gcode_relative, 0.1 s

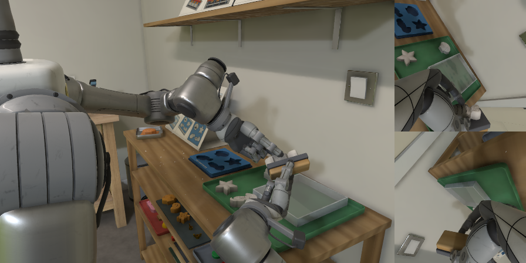R 538 -175 189, 76 26 60, 50 34 -79, 19, tips 15 28 133, 15 77 135, 7 49 68, -11 46 61. L 545 -130 213, 38 -83 -41, -57 -56 60, 15, tips 15 -29 133, 20 -71 136, 7 -48 68, -11 -47 60. Base. Camera 55 -554 480, 51 80 -31, 83 -55 -4

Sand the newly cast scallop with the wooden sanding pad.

T1 G91 G1 X0.1 Y-0.4 Z-0.1 A0.0 B0.0 C0.0 S4.0
T1 M100 (thumb) 0.0 -1.0 0.0
T2 G91 G1 X9.2 Y-6.3 Z3.1 A0.0 B0.0 C0.0 S0.3
